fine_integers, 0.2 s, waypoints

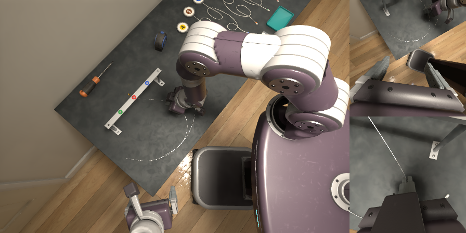R 387 -311 843, 39 -15 -91, -27 -96 4, 1. L 418 26 1084, -2 -35 -94, -97 -21 10, 94. Camera 372 -48 1719, -1 -23 -97, -100 -2 1
38716,-31093,84273,29528,-3971,6352,130,41773,2580,108353,22185,-17595,2975,9400

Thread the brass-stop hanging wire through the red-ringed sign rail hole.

37037,-31103,84267,29538,-3987,6345,505,41740,2548,108343,22185,-17598,2995,9400
